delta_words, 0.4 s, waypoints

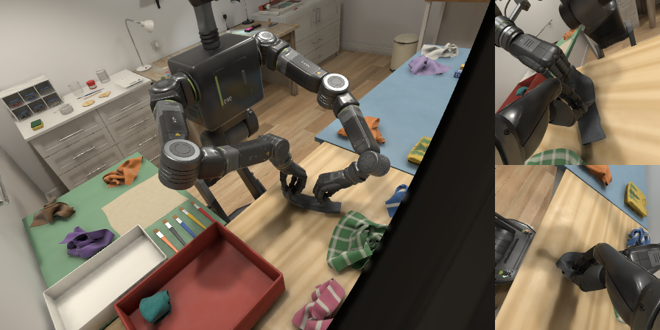R 19 738 718, -27 95 -15, 83 31 46, 1, tips 17 41 123, 21 58 126, 4 56 125, -13 51 122, -27 52 109. L 144 767 691, -18 98 5, 95 19 -27, 0, tips 16 -44 122, 21 -58 125, 5 -55 124, -13 -52 121, -28 -54 109. Base. Camera 1619, -11 64 76, 99 17 0

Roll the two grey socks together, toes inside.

R right 0 close 1t500514494i499488496m500495498r500500500l500500500 L right 5 down 24 near 5 tipnear 1 cw 1 tipright 2t501491497i499509497m500503499r500499500l500500500 B500500500
